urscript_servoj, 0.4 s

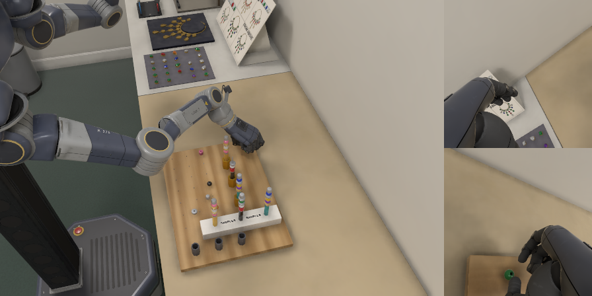R joints -6 64 -81 40 26 -69 90, 654 -18 42, 5 1 -100, 86 -50 3, 12, tips 18 28 106, 17 66 108, 6 43 74, -10 40 66, -21 39 59. L joints 47 77 -28 93 52 -115 13, 505 339 417, 0 0 -100, -100 0 0, 96, tips 15 12 123, 21 -106 124, 4 -106 125, -13 -107 122, -28 -104 102. Torso joints 627. Base. Camera 390 -814 974, 15 65 -74, 97 -23 -1
servoj([-0.0992, 1.1145, -1.4113, 0.7019, 0.4461, -1.2082, 1.5736]) # right
rq_move(223) # right
set_thumb([0.018, 0.028, 0.106]) # right
set_index([0.017, 0.066, 0.108]) # right
set_middle([0.006, 0.043, 0.074]) # right
set_ring([-0.010, 0.040, 0.066]) # right
set_little([-0.021, 0.039, 0.059]) # right
servoj([0.8265, 1.3363, -0.4838, 1.6272, 0.9027, -2.0145, 0.2274]) # left
rq_move(0) # left
set_thumb([0.015, 0.012, 0.123]) # left
set_index([0.021, -0.106, 0.124]) # left
set_middle([0.004, -0.106, 0.125]) # left
set_ring([-0.013, -0.107, 0.122]) # left
set_little([-0.028, -0.104, 0.102]) # left
set_torso([0.627])
set_base([0.000, 0.000, 0.0000])

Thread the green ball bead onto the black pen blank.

servoj([-0.1371, 1.0819, -1.4081, 0.6233, 0.4281, -1.1458, 1.5878]) # right
set_ring([-0.010, 0.040, 0.065]) # right
set_base([0.000, 0.000, 0.0004])
